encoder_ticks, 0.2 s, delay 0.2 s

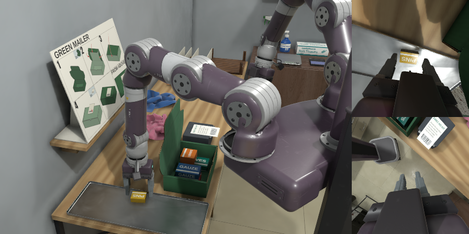R joints 17 35 19 98 26 35 -129, 444 -245 246, 0 26 -97, 100 1 0, 28. L joints 17 81 -9 104 -3 5 -55, 417 298 41, -1 0 -100, -65 -76 0, 69. Torso joints 947. Base. Camera -405 717 841, 72 -50 -49, -57 -82 0
2237,2445,2267,3161,2339,2448,581,28,2241,2967,1945,3232,2016,2100,1423,69,947,0,0,2048

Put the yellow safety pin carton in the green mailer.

2238,2445,2267,3161,2340,2447,581,28,2241,3000,1950,3200,2010,2091,1429,69,947,0,0,2048
